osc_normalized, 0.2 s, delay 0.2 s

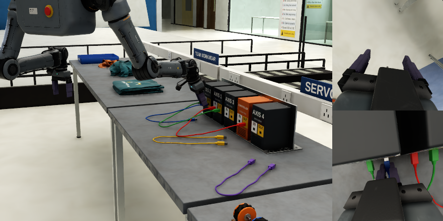R 622 -340 87, 33 -24 -91, -59 -81 0, 15. L 251 301 122, 0 0 -100, 0 -100 0, 94. Base. Camera -1152 -1352 587, 79 56 -26, 57 -82 0

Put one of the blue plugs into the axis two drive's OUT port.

[0.049, -0.036, 0.010, 0.000, 0.000, 0.000, 1.00, 0.000, 0.000, 0.000, 0.000, 0.000, 0.000, -1.00, 0.000, 0.000, 0.000]
